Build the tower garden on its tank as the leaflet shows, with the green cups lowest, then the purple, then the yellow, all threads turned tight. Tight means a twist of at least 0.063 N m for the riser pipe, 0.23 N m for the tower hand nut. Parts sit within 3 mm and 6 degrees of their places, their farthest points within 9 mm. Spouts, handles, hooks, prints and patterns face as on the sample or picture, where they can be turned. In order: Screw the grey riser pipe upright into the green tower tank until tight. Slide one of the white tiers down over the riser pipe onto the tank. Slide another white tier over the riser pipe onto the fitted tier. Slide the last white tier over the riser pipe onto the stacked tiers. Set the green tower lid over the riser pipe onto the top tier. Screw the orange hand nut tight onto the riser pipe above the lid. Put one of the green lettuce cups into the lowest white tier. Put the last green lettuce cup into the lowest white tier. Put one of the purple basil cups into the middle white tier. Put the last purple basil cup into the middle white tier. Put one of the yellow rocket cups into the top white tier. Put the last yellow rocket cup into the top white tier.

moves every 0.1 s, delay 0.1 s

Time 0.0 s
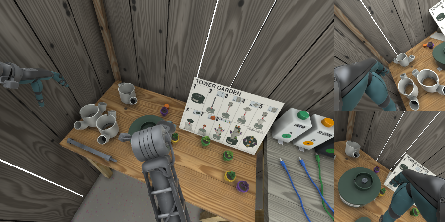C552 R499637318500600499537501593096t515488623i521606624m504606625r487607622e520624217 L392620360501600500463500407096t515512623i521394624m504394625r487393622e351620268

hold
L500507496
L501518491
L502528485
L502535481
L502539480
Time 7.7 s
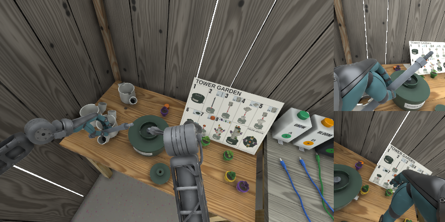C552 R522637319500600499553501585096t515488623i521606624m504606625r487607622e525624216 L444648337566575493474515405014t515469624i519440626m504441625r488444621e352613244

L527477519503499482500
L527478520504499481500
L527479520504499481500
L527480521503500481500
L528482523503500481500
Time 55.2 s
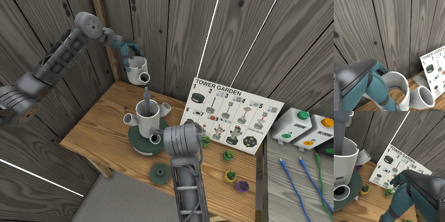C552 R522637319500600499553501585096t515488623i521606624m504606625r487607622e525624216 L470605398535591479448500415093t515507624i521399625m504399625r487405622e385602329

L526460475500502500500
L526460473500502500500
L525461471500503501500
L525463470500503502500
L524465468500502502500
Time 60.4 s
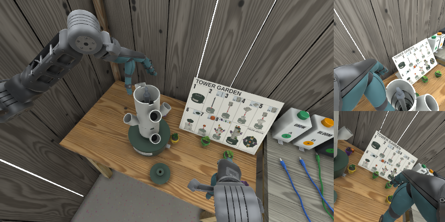C552 R546637284500600500553500585096t515488623i521606624m504606625r487607622e534615176 L481594356525595480445497417096t516518620i521390622m504388623r488388619e381599331

L500490547493484502500
R500500500 L504500549493484503500
L507507549494483503500
L508509550494483502500
L508512550494483502500
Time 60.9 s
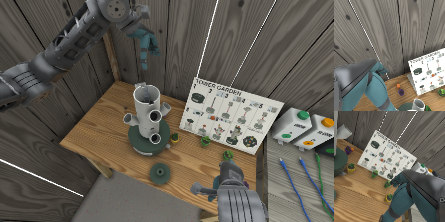C552 R546636283500600499553500585096t515488623i521606624m504606625r487607622e535615175 L490589379523594477473484405096t516517620i521391623m504388623r488388619e400589339

L509514549494483503500
L509515546495484503500
L509515543495485503500
L507514538496487502500
L507511532497489502500
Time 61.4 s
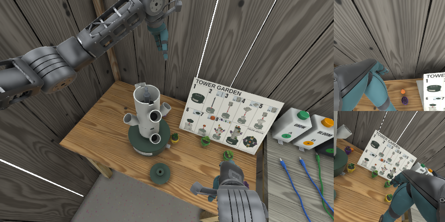C552 R546636283500600499553500585096t515488623i521606624m504606625r487607622e535615176 L502596402522594474504472404096t516517620i521391623m504388623r488388619e422575340

L504508521498493501500
L502504509
hold
hold
hold
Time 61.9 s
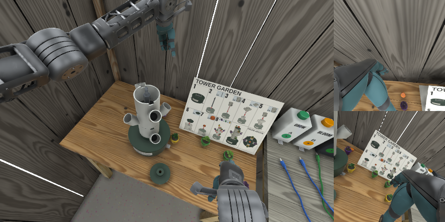C552 R546636283500600499553501585096t515488623i521606624m504606625r487607622e535615176 L507599410523594473515469406096t516517620i521391623m504388623r488388619e433563338

B501500505
B505501518
B510502535
B515502551
B519502561
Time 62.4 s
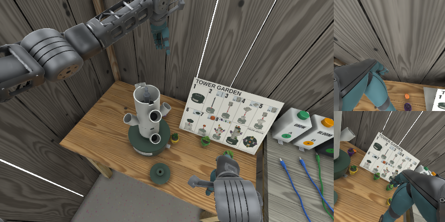C552 R544637290500600499548501588096t515488623i521606624m504606625r487607622e538615183 L498600415524594475520470407096t516517620i521391623m504388623r488388619e428564340

B520502566
B520501565
B518499558
B514499547
B509500533
